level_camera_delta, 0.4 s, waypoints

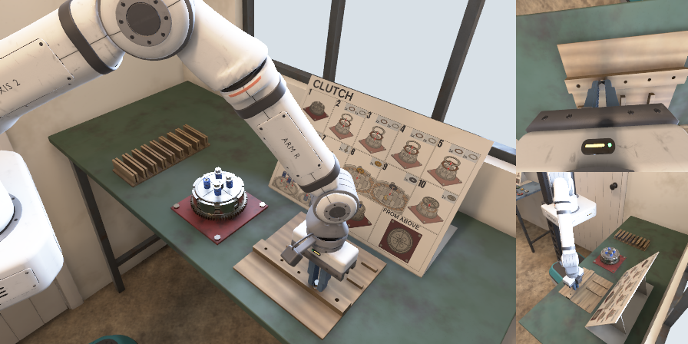R 120 637 467, -1 100 1, -72 -1 69, 11. Camera 672, 0 62 78, 100 -1 0

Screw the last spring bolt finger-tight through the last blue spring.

R498483502500498500489
